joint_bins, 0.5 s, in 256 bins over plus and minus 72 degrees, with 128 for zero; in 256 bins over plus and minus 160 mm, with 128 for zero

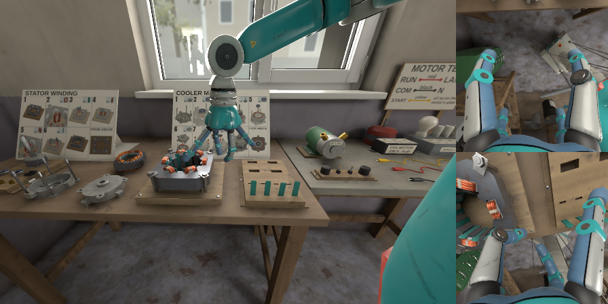R joints 84 69 -96 113 -91 65 73, 420 -285 110, 2 0 -100, -98 21 -2, 25, tips 0 -19 123, 94 0 111, 0 19 123, -96 0 108. L joints 105 50 -65 83 -70 109 -29, 464 168 419, 0 0 -100, 0 -100 0, 126, tips 0 73 123, 73 0 123, 0 -73 123, -73 0 123. Torso joints 471. Head -41 26. Camera 146 -61 291, 67 -59 -44, -66 -75 0

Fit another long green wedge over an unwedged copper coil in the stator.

120 145 120 151 111 121 187 52 128 128 128 128 128 128 128 128 128 128 128 128 128 128 128 128 128 128 128 255 128 128 128 128 128 128 128 128 128 128 128 128 127 128 128
